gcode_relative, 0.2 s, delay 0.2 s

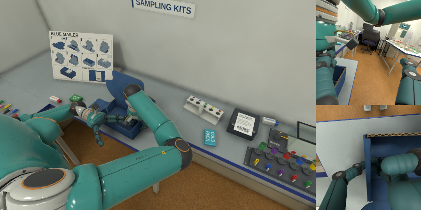R 459 -121 31, 4 0 -100, 1 100 0, 4, tips 0 -11 144, 12 10 144, -12 10 145. L 341 -95 121, -5 -100 -4, -98 4 20, 126, tips 0 83 141, 12 -83 142, -12 -83 142. Base. Camera 63 -462 724, 59 35 -72, 50 -87 -1

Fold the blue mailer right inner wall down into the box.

T1 G91 G1 X0.1 Y0.0 Z-2.7 A0.0 B0.0 C0.0 S0.0
T2 G91 G1 X0.0 Y-4.4 Z-11.6
